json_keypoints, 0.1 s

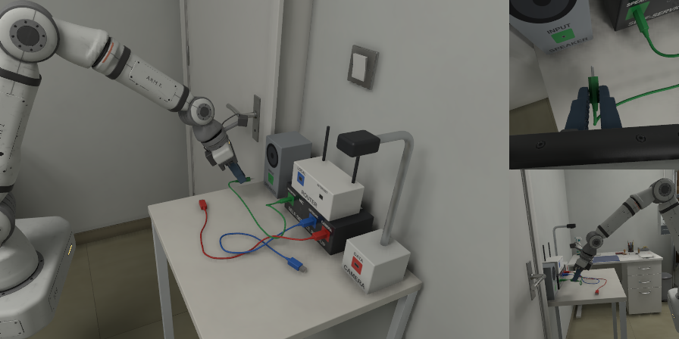R 636 130 83, 51 0 -86, 0 -100 0, 11. Camera 476 -758 605, 19 85 -48, 98 -19 4
{"arm": {"points": [574.6, 129.7, 186.1, 635.9, 145.8, 83.0, 636.0, 114.4, 82.9]}}

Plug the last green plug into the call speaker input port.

{"arm": {"points": [585.8, 135.5, 171.4, 645.3, 156.4, 68.7, 648.6, 136.6, 68.6]}}
